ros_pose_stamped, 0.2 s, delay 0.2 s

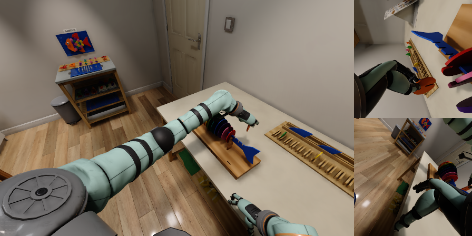R 321 -57 823, 0 0 -100, 64 77 0, 81, tips 13 -11 103, 18 88 105, 3 89 106. L 667 -1 935, 63 -22 -74, 28 96 -5, 1, tips 13 -33 104, 18 -46 105, 3 -45 105. Base. Head 30 37. Camera 126 42 1394, 62 40 -67, 50 -87 -6
right_pose: {position: {x: 0.3210, y: -0.0568, z: 0.8229}, orientation: {x: 0.339, y: 0.941, z: 0.000, w: 0.000}}
right_gripper: {position: 0.0806}
right_thumb: {thumb_x: 0.0127, thumb_y: -0.0107, thumb_z: 0.1032}
right_index: {index_x: 0.0179, index_y: 0.0881, index_z: 0.1046}
right_middle: {middle_x: 0.0030, middle_y: 0.0892, middle_z: 0.1057}
left_pose: {position: {x: 0.6671, y: -0.0010, z: 0.9349}, orientation: {x: 0.123, y: 0.926, z: -0.071, w: 0.350}}
left_gripper: {position: 0.0005}
left_thumb: {thumb_x: 0.0125, thumb_y: -0.0326, thumb_z: 0.1043}
left_index: {index_x: 0.0179, index_y: -0.0464, index_z: 0.1051}
left_middle: {middle_x: 0.0034, middle_y: -0.0451, middle_z: 0.1053}
base: {forward: 0.0000, left: 0.0000, turn_left: 0.000}
head: {pan: 0.523, tilt: 0.647}

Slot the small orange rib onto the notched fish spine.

right_pose: {position: {x: 0.3213, y: -0.0578, z: 0.8235}, orientation: {x: 0.414, y: 0.910, z: -0.001, w: -0.001}}
right_thumb: {thumb_x: 0.0126, thumb_y: -0.0106, thumb_z: 0.1027}
right_index: {index_x: 0.0179, index_y: 0.0891, index_z: 0.1045}
right_middle: {middle_x: 0.0031, middle_y: 0.0885, middle_z: 0.1056}
left_pose: {position: {x: 0.6260, y: 0.0208, z: 0.9541}, orientation: {x: 0.200, y: 0.914, z: -0.082, w: 0.344}}
left_gripper: {position: 0.0003}
left_thumb: {thumb_x: 0.0127, thumb_y: -0.0383, thumb_z: 0.1026}
left_index: {index_x: 0.0177, index_y: -0.0438, index_z: 0.1042}
left_middle: {middle_x: 0.0036, middle_y: -0.0426, middle_z: 0.1041}
base: {forward: -0.0001, left: 0.0000, turn_left: 0.000}
